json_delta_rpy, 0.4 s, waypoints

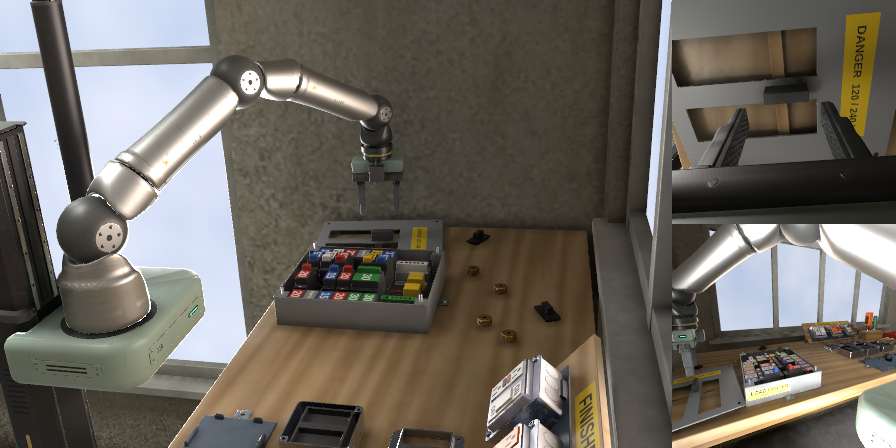R 410 558 93, 0 0 -100, 99 13 0, 64. Camera 779 -1079 703, -26 90 -36, 97 25 -7

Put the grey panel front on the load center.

{"arm": {"position": {"x": 2.6, "y": -1.4, "z": -60.4}, "rotation": {"roll": 0.5, "pitch": -0.3, "yaw": -0.4}}}
